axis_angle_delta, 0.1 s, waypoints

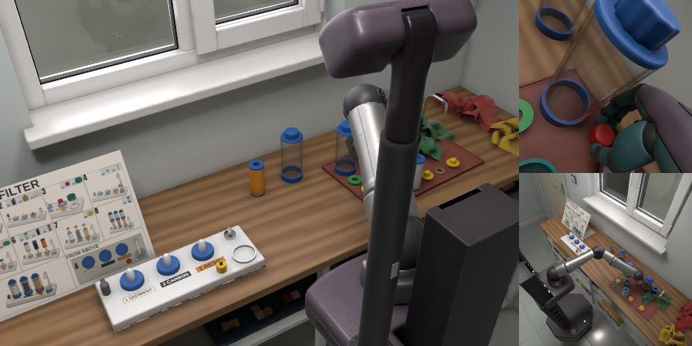R 606 -342 836, 0 0 -100, 87 49 0, 23, tips 15 28 124, 24 65 125, 6 66 125, -10 41 58, -21 41 53. Base. Camera -507 595 1868, 70 -37 -61, -49 -87 -4

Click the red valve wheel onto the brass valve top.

position: 0.0 0.0 2.9; rotation: -0.54 0.84 -0.01 0.5; gripper: 0.8; thumb: 0.0 0.7 -0.2; index: 0.0 -0.4 -0.1; middle: 0.0 -0.4 -0.1; ring: 0.0 0.0 0.0; little: 0.0 0.1 -0.1
base: 0.0 0.0 0.0
